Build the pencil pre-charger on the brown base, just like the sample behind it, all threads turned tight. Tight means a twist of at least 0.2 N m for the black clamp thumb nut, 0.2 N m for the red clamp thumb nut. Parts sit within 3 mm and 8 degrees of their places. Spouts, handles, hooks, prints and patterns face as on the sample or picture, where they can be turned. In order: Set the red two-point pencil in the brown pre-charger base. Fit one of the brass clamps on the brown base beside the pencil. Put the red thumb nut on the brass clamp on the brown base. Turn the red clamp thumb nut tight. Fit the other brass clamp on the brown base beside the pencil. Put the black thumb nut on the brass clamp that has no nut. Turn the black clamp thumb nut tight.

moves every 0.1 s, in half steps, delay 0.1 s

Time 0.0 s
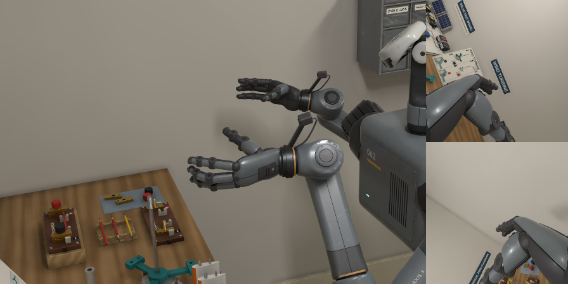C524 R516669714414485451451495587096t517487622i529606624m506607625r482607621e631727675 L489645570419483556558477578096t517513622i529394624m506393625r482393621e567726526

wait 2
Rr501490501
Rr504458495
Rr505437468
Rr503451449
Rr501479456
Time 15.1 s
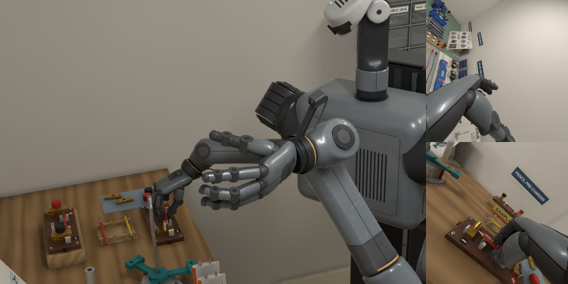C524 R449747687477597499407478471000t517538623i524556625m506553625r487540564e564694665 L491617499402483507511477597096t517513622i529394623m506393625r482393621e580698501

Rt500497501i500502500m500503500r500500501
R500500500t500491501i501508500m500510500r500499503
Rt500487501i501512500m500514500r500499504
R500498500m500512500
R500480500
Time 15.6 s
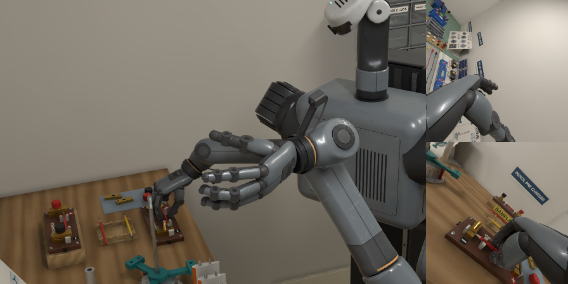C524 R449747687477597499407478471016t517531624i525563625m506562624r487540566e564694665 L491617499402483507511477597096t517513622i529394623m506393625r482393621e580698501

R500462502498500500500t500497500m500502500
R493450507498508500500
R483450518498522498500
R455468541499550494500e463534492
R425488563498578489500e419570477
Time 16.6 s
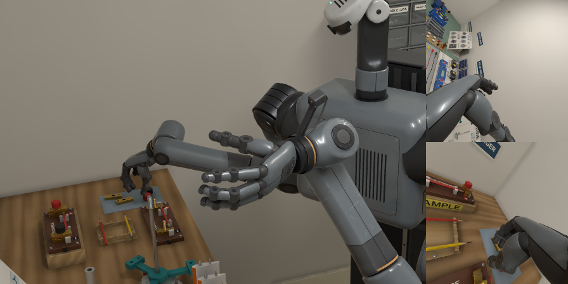C524 R426736709491600505419490558027t517525624i525568625m506568624r487540567e533709661 L491617499402484507511477597096t517513622i529394623m506393625r482393621e580698501

R417502578491594494500e336452512
R430510568493578495500e365434521
R450516557496560497500e388436506
R473526532500536500500e430460493
R488532510502516500500e469484493
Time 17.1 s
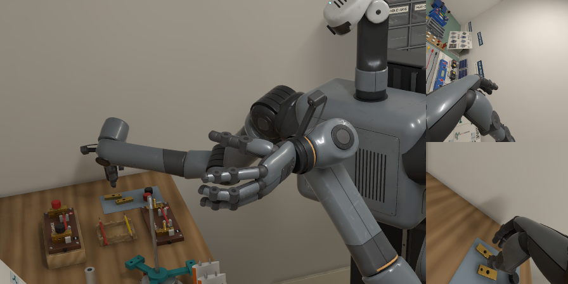C524 R407739728499600498483501599027t517525624i525568625m506569624r487540567e492698662 L491617500402484507511477597096t517513622i529394623m506393625r482393621e580698501

R500524502
R500508500500500500500
hold
hold
hold
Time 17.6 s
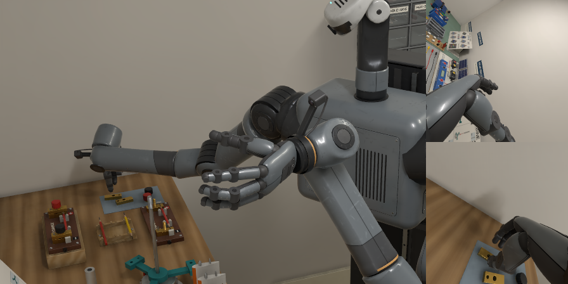C524 R405743729499600499490501600027t517525624i525568625m506568624r487540567e488696661 L491617499402483507511477597096t517513622i529394623m506393625r482393621e580698501

R498514498500496500500
R497528495500492500500
R499534496
R498532500
R500526500
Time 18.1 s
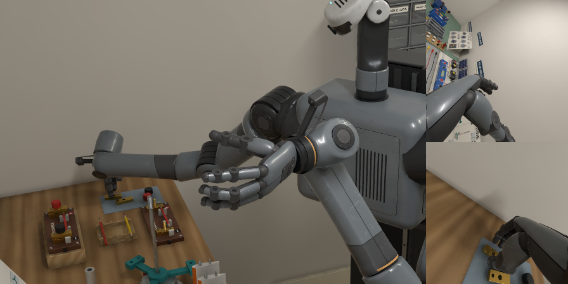C524 R405749729499600499487501599027t517525624i525568625m506568624r487540567e489697661 L491617499402483507511477597096t517513622i529394623m506393625r482393621e580698501

R500516500
R500508500
hold
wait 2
Rt500506500i500495500m500495500
hold
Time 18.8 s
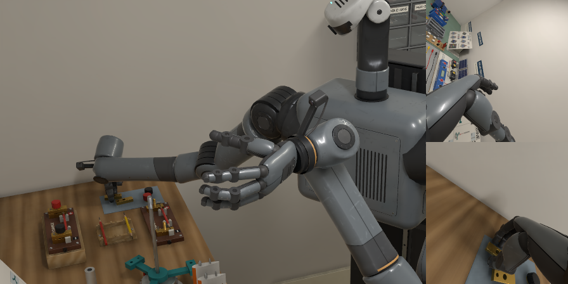C524 R405752729499600499487501599027t517525624i525568625m506568624r487540567e488696660 L491617499402483507511477597096t517513622i529394623m506393625r482393621e580698501

Rt500506500i500495500m500495500
Rt500506500i500495500m500495500
Rt500507499i500495500m500495500
R502504500t501508499i499494500m500495500
Rt501506498i500498499m500499499
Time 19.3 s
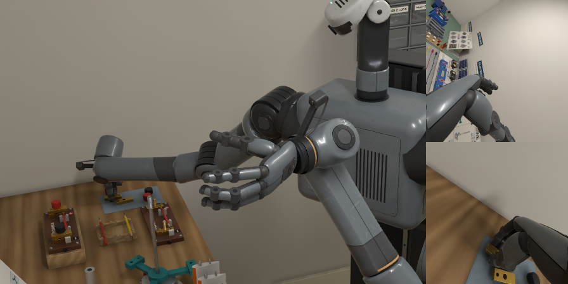C524 R405752728499600499487501599016t516529624i525561625m506561625r487540567e488696660 L491617499402483507511477597096t517513622i529394623m506393625r482393621e580698501

Rt501511497i500496498m500496498r500501498
R502504500500500498500t502517495i499493497m500494497r500500497
Rt502519494i499492497m500493497r500500497
Rr500500497
Rr500500497
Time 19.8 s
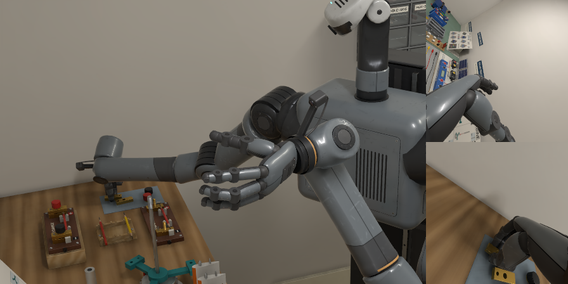C524 R405752728499600499486501599013t516531624i525560624m506560624r487540564e488696660 L491617499402483507511477597096t517513622i529394623m506393625r482393621e580698501

R500494502t502517495m500493497r500500497
R502476502r500500497
R500450502
R502426500502498500500r500501497
R507422497500486500500
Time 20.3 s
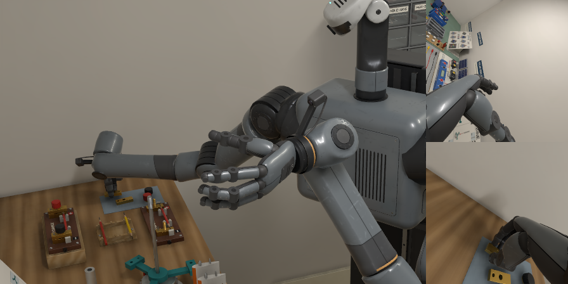C524 R405747729499600499487501599013t516531624i525560624m506560624r487540560e489696661 L491617500402484507511477597096t517513622i529394623m506393625r482393621e580698501

R514436490500470500500
R521460483500446500500r500501499
R530480476500422500500
R537494471500408500500
R539498470500404500500
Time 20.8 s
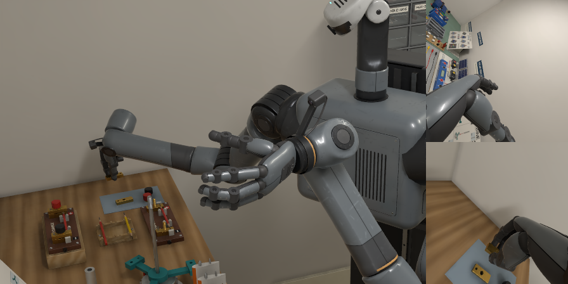C524 R409733726499600500449500586013t516531624i525560624m506560624r487542557e503701666 L491617499402483507511477597096t517513622i529394623m506393625r482393621e580698501

R539500472498404500500
R539500472498402500500
R539502472498402502500
R539500472498402502500
R539500472498402500500
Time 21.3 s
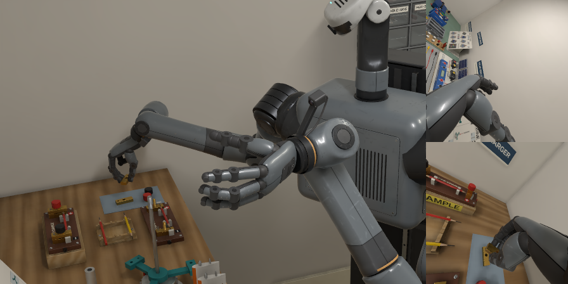C524 R420732718499600500401499513013t516531624i525560624m506560624r487542557e522698675 L491617499402483507511477597096t517513622i529394623m506393625r482393621e580698501

R539500474498402500500
R538500476498402500500
R538500476498402500500
R538500476498402500500
R538500476498404500500
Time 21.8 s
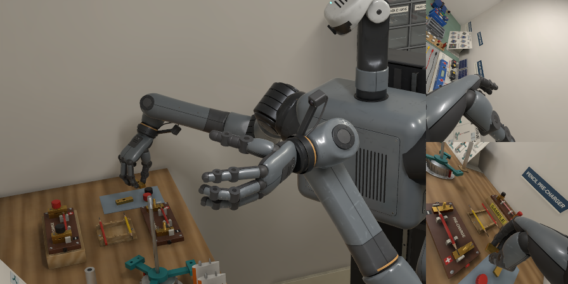C524 R430732710498600500430499429013t516531624i525560624m506560624r487542557e520687683 L491617499402483507511477597096t517513622i529394623m506393625r482393621e580698501

R538498476498404498500
R536498477498404498500e462456512
R531502481498416498500e473446518
R524506488498440498500e480460513
R515512492500464498500
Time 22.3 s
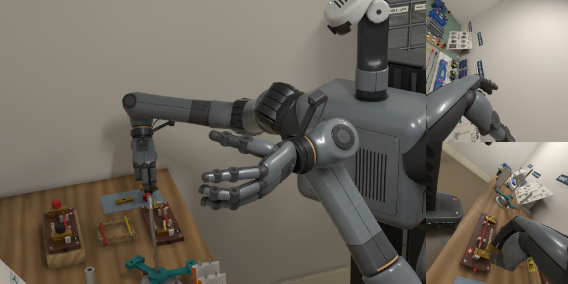C524 R439732704498600499510499400013t516531624i525560624m506560624r487542557e511676687 L491617499402483507511477597096t517513622i529394623m506393625r482393621e580698501

R507518495500482500500
R500516498
hold
hold
hold
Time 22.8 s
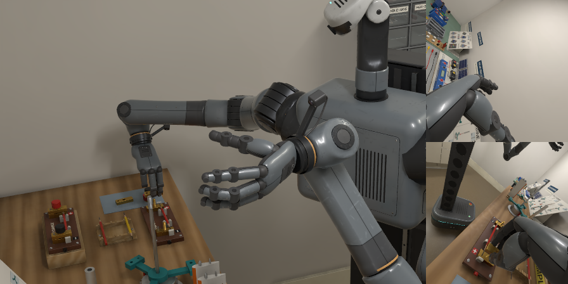C524 R441736703498600499527499404013t516531624i525560624m506560624r487542557e509675687 L491617499402483507511477597096t517513622i529394623m506393625r482393621e580698501

hold
hold
R502504498500502500500
R504508499500506500500
R506508501
R506508501500504502500
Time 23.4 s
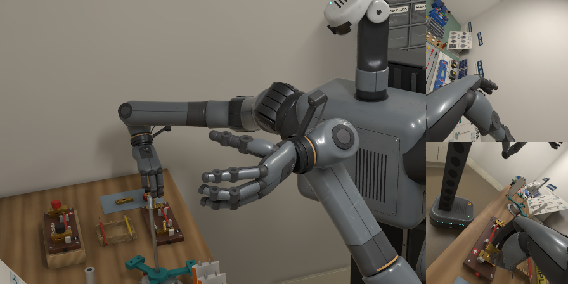C524 R442737702498600499525499403013t516531624i525560624m506560624r487542557e510676687 L491617499402483507511477597096t517513622i529394623m506393625r482393621e580698501

R504510501
R500508500
R498506500t501516495m500492496r500501499
R500506500
hold
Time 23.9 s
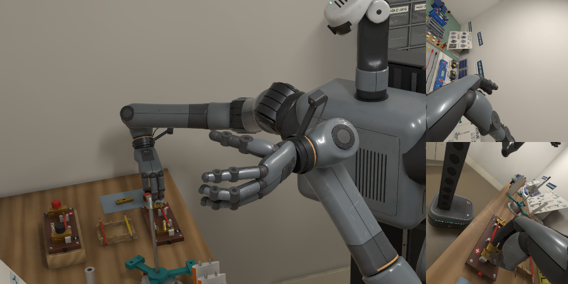C524 R442739703497600499523499403013t516531624i525560624m506560624r486543556e510677687 L491617499402483507511477597096t517513622i529394623m506393625r482393621e580698501

R500502498
hold
R500502500
R500502500
hold
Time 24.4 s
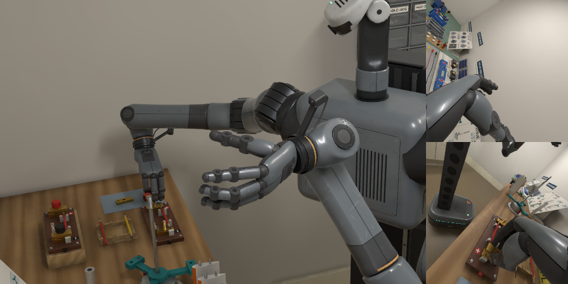C524 R442740703497600499523499403013t516531624i525560624m506560624r486543556e510677687 L491617499402483507511477597096t517513622i529394623m506393625r482393621e580698501

hold
R500506500
R500510500
R500512500
R500514500
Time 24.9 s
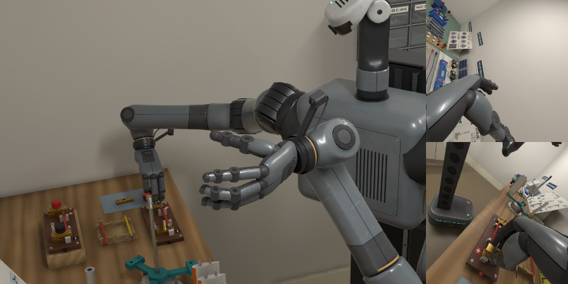C524 R442740703497600499523500403013t516531624i525560624m506560623r486543556e510677686 L491617499402483507511477597096t517513622i529394623m506393625r482393621e580698501

R498518500
R498518500
R498514500
R498514500
hold
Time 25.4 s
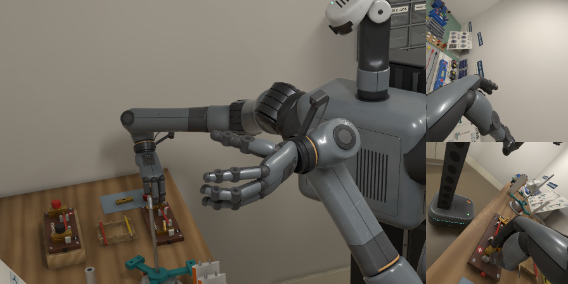C524 R442743702497600499523499403010t517532623i524558624m506560623r486543556e510678686 L491617499402483507511477597096t517513622i529394623m506393625r482393621e580698501

hold
R496496499501500492500
R494480499504500486500
R493470493504500486500e485472508
R493468479504498486500e486464510
R497480453505496481500e485480504
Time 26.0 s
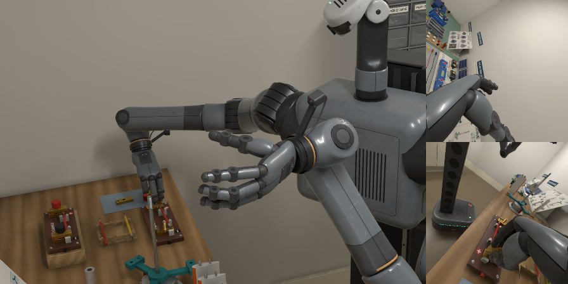C524 R442740702504600500523499403010t517533623i524558624m506561624r486543556e507675686 L491617500402484507511477597096t517513622i529394623m506393625r482393621e580698501

R497498431506496475500e480488497
R495512432505496479500e476488496
R496522449504498485500t499514496m500491496e479496495
R500532472
R502538490
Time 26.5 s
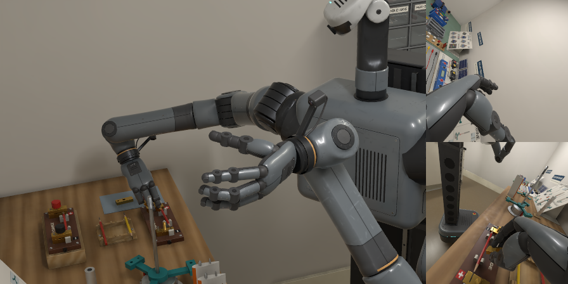C524 R441740687523597506526500404010t516533623i524558624m506561624r486543556e502671686 L491618499402484507511477597096t517513622i529394623m506393625r482393621e580698501

R502532500
R500520500
R500510500
hold
R502504500t503515496i500496499
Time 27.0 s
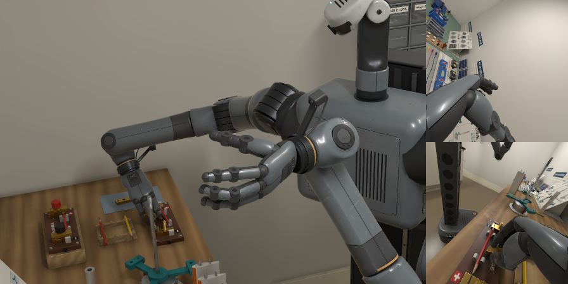C524 R441746686523597506526500403010t515532623i524557623m506561624r486543556e500674684 L491617499402483507511477597096t517513622i529394623m506393625r482393621e580698501

hold
Rt502511497i500497499m500493497
Rt500504499i500499500m500497499
Rt499500500i500501500m500501500
Rt500499500i500502500m500501500
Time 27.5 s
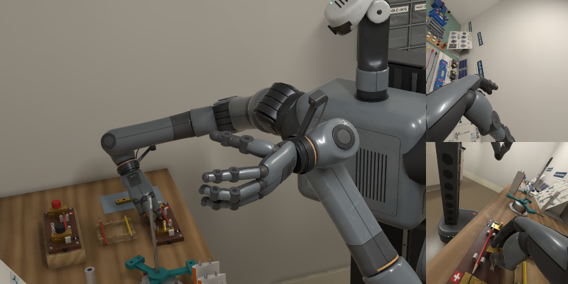C524 R441746686523597506526500403011t515532624i524557623m506561624r486543556e500674684 L491617499402483507511477597096t517513622i529394623m506393625r482393621e580698501

Rt500499500i500503500m500502500
Rt500498500i500503500m500502500
Rt500494500i501506501m500506500r500499502
Rt501495500i501507501r500499505
Rt502496500i501506501r500499505
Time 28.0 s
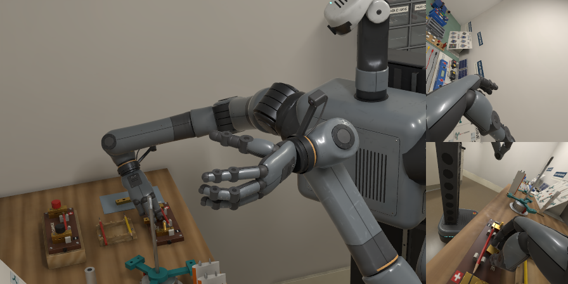C524 R441747686523597506526500403019t514528624i525561624m506565625r486543557e501675684 L491617499402483507511477597096t517513622i529394623m506393625r482393621e580698501

Rt502499500i500504500r500499505
Ri500502500r500499505
Rr500499505
Ri500501500
hold
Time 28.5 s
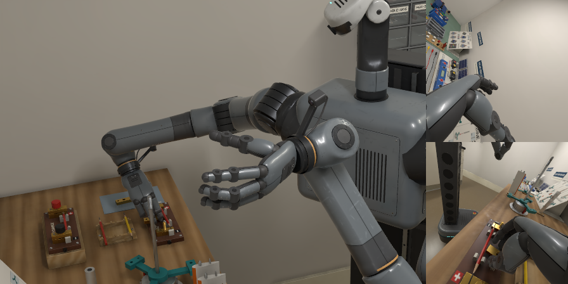C524 R441747686523597506526500403027t516525624i525568624m506569625r487541565e501675684 L491617499402483507511477597096t517513622i529394623m506393625r482393621e580698501

hold
R494502499496500510500
R488502496495500519500
R488502496494500523500
R490500496494500523500
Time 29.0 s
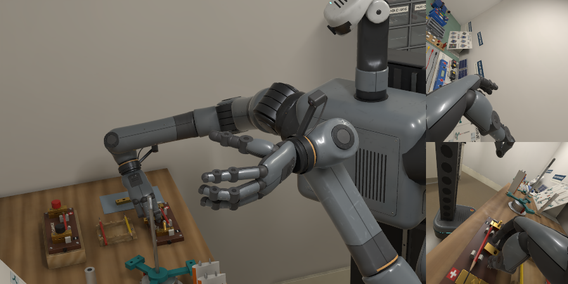C524 R439747685514599504526500404027t516525624i525569624m506569625r487541567e503675685 L491617499402483507511477597096t517513622i529394623m506393625r482393621e580698501

R496500497493500521500
R502500500493500519500
R502500500496500512500
R502500500499500504500
hold
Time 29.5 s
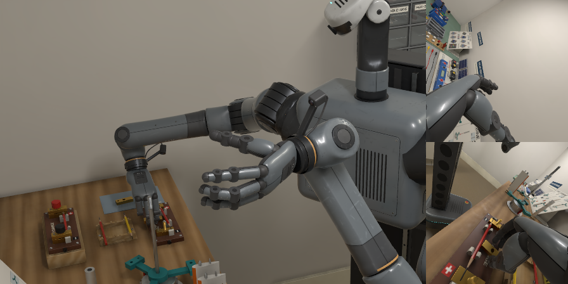C524 R438747685498600499526500404027t516525624i525569624m506569625r487541567e510677687 L491617499402483507511477597096t517513622i529394623m506393625r482393621e580698501

hold
hold
hold
R504504503500516500500
R505508505500528502500
R505506505500520502500
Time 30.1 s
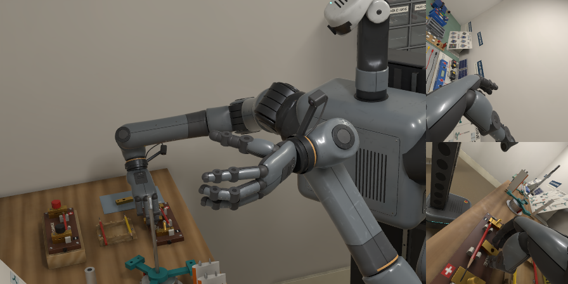C524 R438748685498600499522500402027t516525624i525569624m506569625r487541567e512677687 L491617499402483507511477597096t517513622i529394623m506393625r482393621e580698501

hold
Rt501499500
hold
Rt501499500
Rt501499500
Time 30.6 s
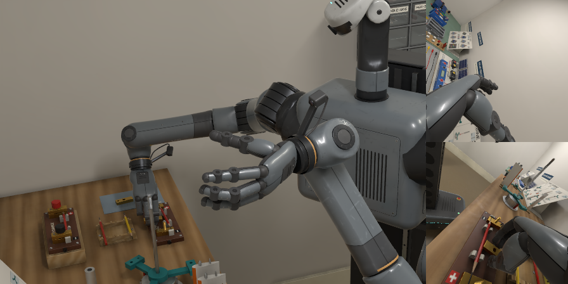C524 R439748686497600500513500401027t516526623i525569624m506569625r487541567e515678687 L491617499402483507511477597096t517513622i529394623m506393625r482393621e580698501

Rt501502500i500498500m500497500
Rt501504500i500496500m500495500
Rm500495500
Rt500505500i500496500m500495500
Ri500496500m500495500
Rt500505500i500496500m500495500
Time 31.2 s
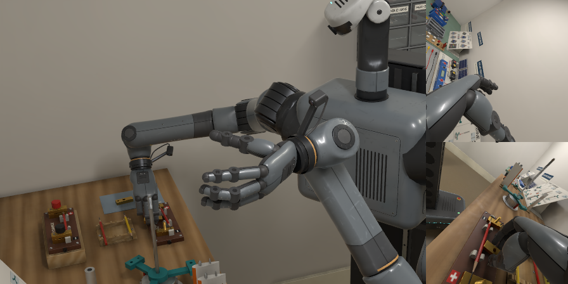C524 R439748686497600500513500401019t516528624i525564624m506562625r487541567e515678687 L491617499402483507511477597096t517513622i529394623m506393625r482393621e580698501

Rt501505500i500496500m500494500
Rt501501499i500496500m500500499
Rt501506498i500499499m500498498
Rt501512497i500497499m500495498r500500498
Rt502518495i500495498m500492497r500500497
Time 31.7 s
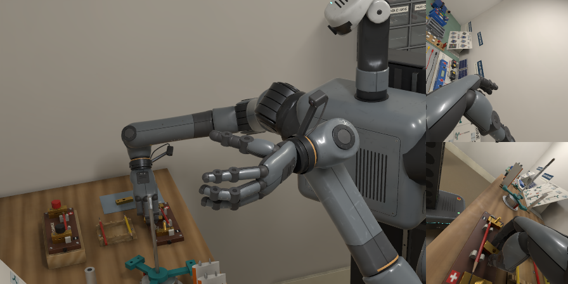C524 R439748686497600500513500401015t516529624i525561624m506560624r487541567e515678687 L491617499402483507511477597096t517513622i529394623m506393625r482393621e580698501

Ri499493498r500500497
Rm500492496r500500497
Rr500500497
R500500498r500500497
R498488498m500492497r500500497
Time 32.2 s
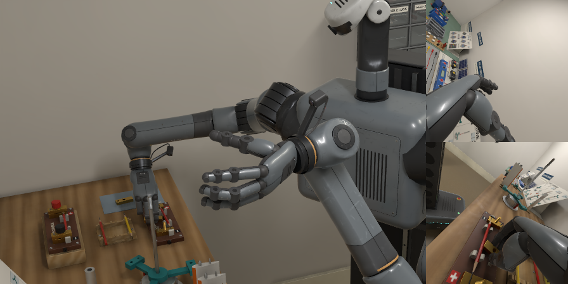C524 R439748686497600500513500401013t517530623i525561624m506559624r487541561e515678687 L491617499402483507511477597096t517513622i529394623m506393625r482393621e580698501

R496472501
R495450505r500501497e498474512
R498434512500498500500
R503442535500492500500
R505462556500486500500t501516495r500501499
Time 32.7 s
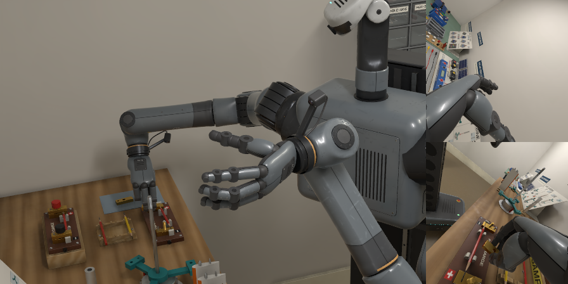C524 R438737688497600500514500401013t517530623i525561624m506559625r487542557e515673689 L491617499402483507511477597096t517513622i529394623m506393625r482393621e580698501

R504484563500484498500
R503500559500484498500
R502510539500488500500
R501514516
R503510505
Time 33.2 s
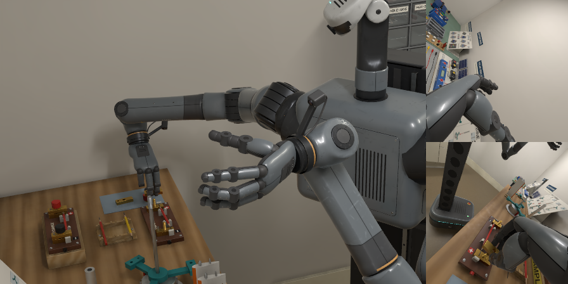C524 R439735702497600499527499404013t516531623i525561624m506559625r486542557e508670689 L491617500402484507511477597096t517513622i529394623m506393625r482393621e580698501

hold
hold
hold
hold
R500504498502498500500
R500506498502494500500
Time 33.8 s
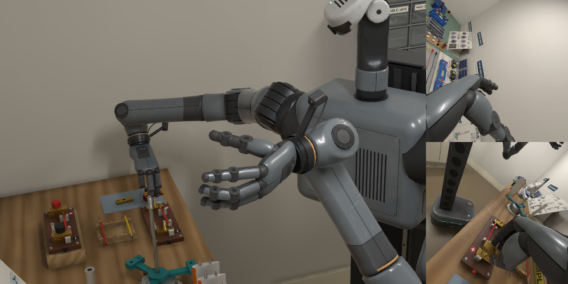C524 R439736702497600499527500404013t516531623i525561624m506559625r486542557e508670689 L491617499402483507511477597096t517513622i529394623m506393625r482393621e580698501

R498508498
R498510500500496498500
R500510500
R502508500500500500500
R502506500
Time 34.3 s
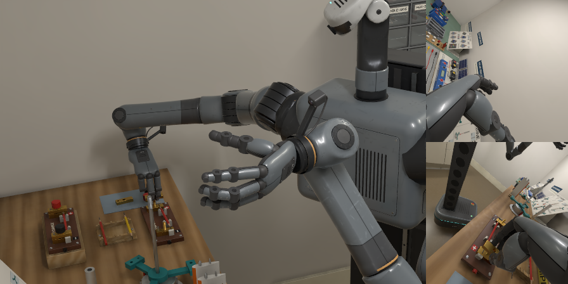C524 R439739702498600500530500405013t516531623i525561624m506559625r486542557e506671688 L491617499402483507511477597096t517513622i529394623m506393625r482393621e580698501

R502504500
R500504500
hold
hold
R500500498
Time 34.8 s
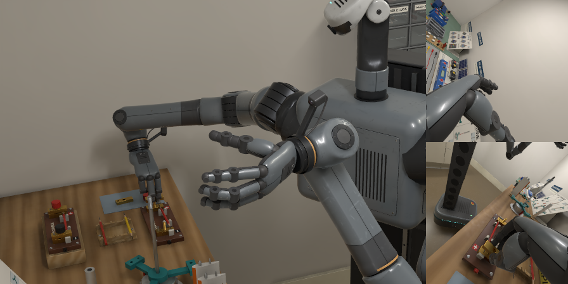C524 R439740702498600500530500405013t516531623i525561624m506559625r486542557e506672687 L491617499402483507511477597096t517513622i529394623m506393625r482393621e580698501

hold
hold
R500502500
R500506500
R500510500
